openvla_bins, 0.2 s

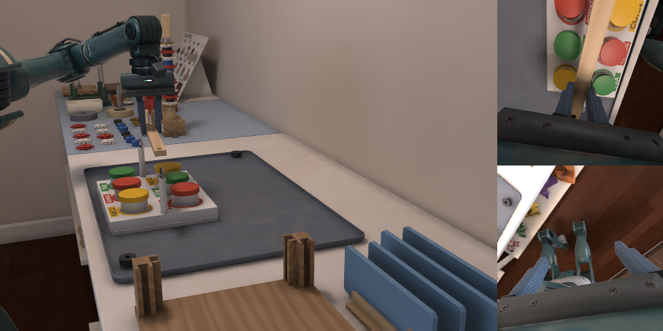R -415 -45 715, 2 96 29, -27 28 -92, 110. L -213 -82 1283, 3 97 26, -97 9 -22, 21. Base. Camera 448, -2 -96 -29

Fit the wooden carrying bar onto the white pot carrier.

128 128 128 128 128 128 255 118 131 138 128 115 124 28 128 128 128
